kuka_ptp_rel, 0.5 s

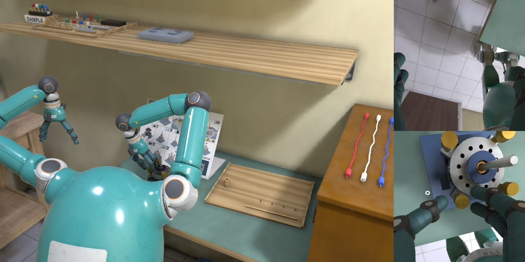R joints 157 40 -97 116 -61 84 29, 359 -20 983, 17 -27 -95, -37 -91 19, 27, tips 0 -23 145, 12 21 146, -12 22 146. L joints 124 109 -53 121 -51 115 -37, 320 341 1095, 0 0 -100, 0 -100 0, 126, tips 0 75 145, 12 -74 147, -12 -74 147. Torso joints 377. Camera -834 -500 1815, 86 20 -46, 22 -98 0

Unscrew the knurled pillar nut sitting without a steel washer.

R: PTP_REL {A1 1.74, A2 0.25, A3 -2.21, A4 0.27, A5 0.94, A6 -2.10, A7 60.64}
R: GRIP(17.7)
R: SET_thumb({thumb_x 0.0, thumb_y 5.1, thumb_z 0.0})
R: SET_index({index_x 0.0, index_y -4.6, index_z 0.0})
R: SET_middle({middle_x 0.0, middle_y -3.9, middle_z 0.0})
L: PTP_REL {A1 -0.16, A2 0.10, A3 -0.11, A4 0.13, A5 -0.07, A6 -0.19, A7 -0.11}
SET_torso({t1 0.9})
